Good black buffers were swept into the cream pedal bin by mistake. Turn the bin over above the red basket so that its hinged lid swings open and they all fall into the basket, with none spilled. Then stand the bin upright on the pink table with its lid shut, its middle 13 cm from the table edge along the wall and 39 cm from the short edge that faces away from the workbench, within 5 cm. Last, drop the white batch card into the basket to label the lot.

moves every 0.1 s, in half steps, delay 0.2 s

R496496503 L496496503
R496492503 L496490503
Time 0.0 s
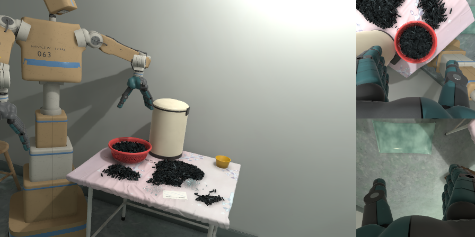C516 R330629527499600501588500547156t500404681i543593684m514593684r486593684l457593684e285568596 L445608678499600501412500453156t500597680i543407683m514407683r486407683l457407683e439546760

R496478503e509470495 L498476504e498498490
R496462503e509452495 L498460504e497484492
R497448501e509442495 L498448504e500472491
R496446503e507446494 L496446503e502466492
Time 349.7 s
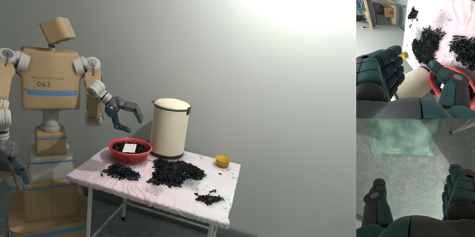C516 R330669527499600501588500547156t500404681i543593684m514593684r486593684l457593684e285613595 L452620620578562506438578494066t500547680i543455684m514455684r486455684l457455684e384636673

hold
hold
hold
hold
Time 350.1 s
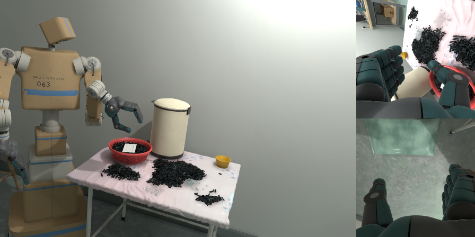C516 R330669527499600501588500547156t500404681i543593684m514593684r486593684l457593684e285613595 L452620620578562506438578494066t500547680i543455684m514455684r486455684l457455684e384636673

hold
hold
hold
hold
hold
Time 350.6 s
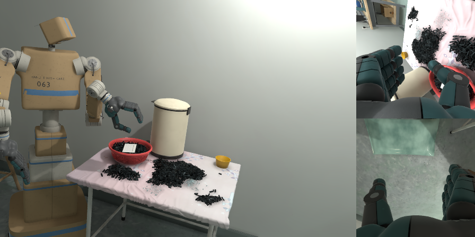C516 R330669527499600501588500547156t500404681i543593684m514593684r486593684l457593684e285613595 L452620620578562506438578494066t500547680i543455684m514455684r486455684l457455684e384636673

done
